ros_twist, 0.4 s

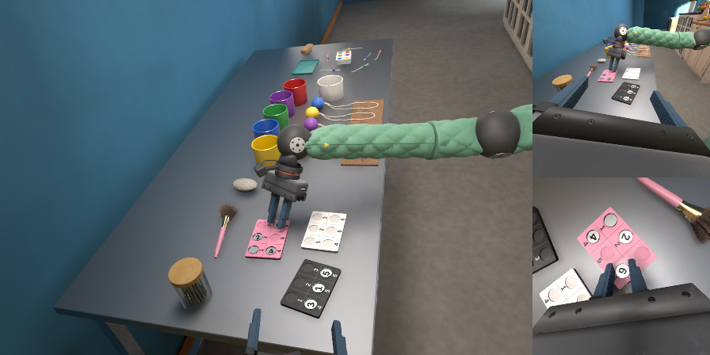R 1062 2 26, 19 50 -85, 93 -36 0, 25. L 868 356 179, 34 -93 -16, -91 -28 -30, 110. Camera 694 653 705, 40 -71 -58, -91 -37 -18

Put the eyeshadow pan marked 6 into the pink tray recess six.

right_twist: {linear: {x: -0.002, y: -0.003, z: -0.007}, angular: {x: 0.28, y: -0.10, z: 0.00}}
right_gripper: {position: 0.019}
left_twist: {linear: {x: 0.000, y: 0.000, z: 0.000}, angular: {x: 0.00, y: 0.00, z: 0.00}}
left_gripper: {position: 0.110}
